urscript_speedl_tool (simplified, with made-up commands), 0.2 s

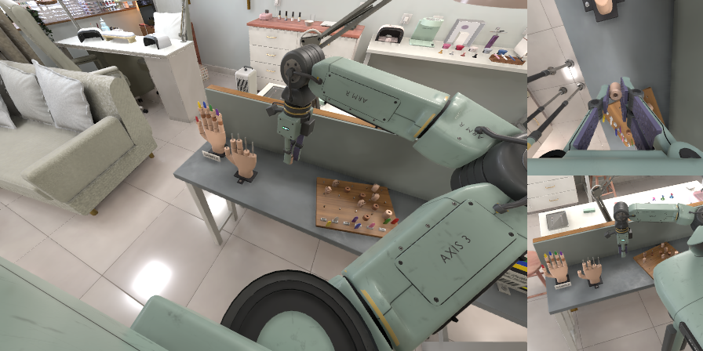R 80 390 419, 0 100 0, 62 0 79, 16. Base. Camera 567, 0 75 66, 100 0 0

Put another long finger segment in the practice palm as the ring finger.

speedl(in_tool([0.264, -0.043, -0.109, -0.02, -0.02, -0.20]), a=5)
rq_move(240)
set_base([0.000, 0.000, 0.00])
